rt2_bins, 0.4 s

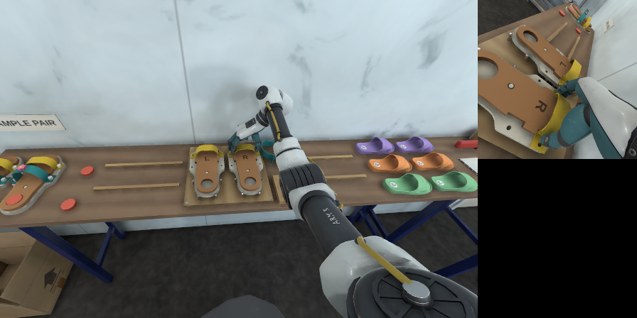R 598 -376 51, 4 -1 -100, 37 93 0, 80, tips 15 1 125, 23 98 126, 7 96 125, -10 42 58, -21 41 53. Base. Head -30 40. Camera 113 -47 583, 60 -38 -71, -49 -87 5

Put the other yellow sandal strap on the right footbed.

0 128 128 128 128 128 128 30 128 121 128 128 132 127 128 135 128 128 128 128 128 128 128 128 128 128 128 128
